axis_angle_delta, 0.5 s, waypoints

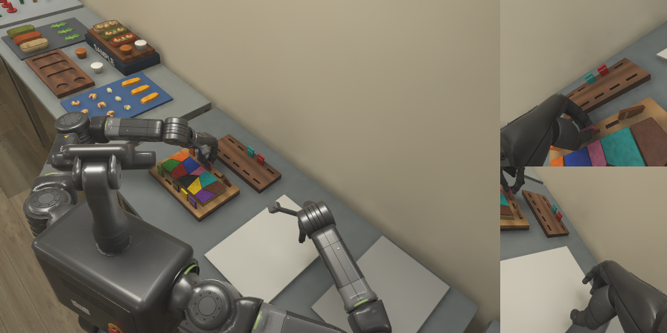R 392 -298 112, 0 1 -100, 98 18 0, 34, tips 15 13 124, 15 81 126, 6 43 74, -10 40 66, -22 39 60. L 520 101 65, 3 -4 -100, -98 20 -3, 3, tips 15 -36 125, 24 -53 126, 6 -55 125, -10 -43 56, -22 -42 51. Base. Camera -225 -393 986, 63 28 -73, 47 -88 6

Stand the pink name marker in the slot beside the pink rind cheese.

right position: 0.0 0.0 0.0; gripper: 3.4; thumb: 0.0 0.0 0.0; index: 0.0 0.0 0.0; middle: 0.0 0.0 0.0; ring: 0.0 0.0 0.0; little: 0.0 0.0 0.0
left position: 0.5 -0.3 2.2; rotation: 0.46 0.87 0.17 0.1; gripper: 1.9; thumb: 0.0 0.9 0.0; index: 0.0 -1.2 0.0; middle: 0.0 -1.0 0.0; ring: 0.0 0.2 0.4; little: 0.0 0.1 0.3
base: 0.0 0.0 0.0
